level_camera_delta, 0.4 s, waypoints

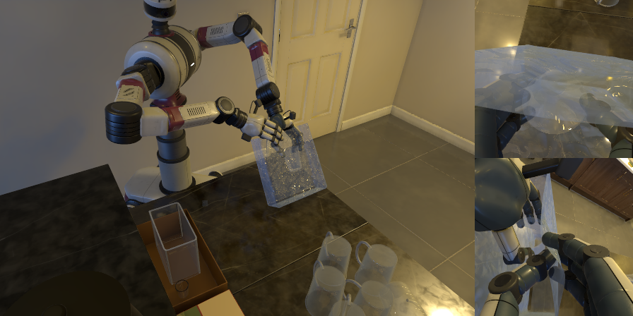R 142 632 1010, 84 53 11, 45 -57 -68, 0, tips 0 -7 145, 23 -3 145, 0 8 150, -23 -1 145. L 202 714 1052, 37 75 -55, -83 1 -55, 57, tips 0 39 145, 23 -29 147, 0 -35 147, -23 -29 146. Camera 873, 0 58 81, 100 0 0

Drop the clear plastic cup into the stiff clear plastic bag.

R500500500t500511495i500500500m500487495r500500500 L500500500500500500506t500505500i500487500m500493499r500486500
